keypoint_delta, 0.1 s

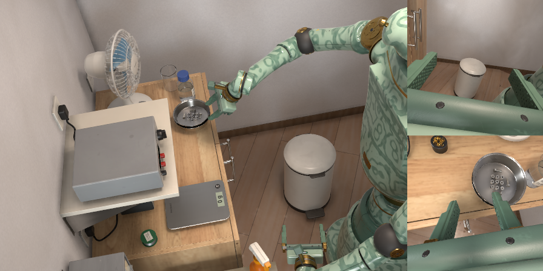R -134 1287 1243, -64 75 17, -12 -32 94, 50. L 154 1446 813, 7 10 99, 100 -5 -7, 110. Camera 1440, -9 75 65, 99 12 0

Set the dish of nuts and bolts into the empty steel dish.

done
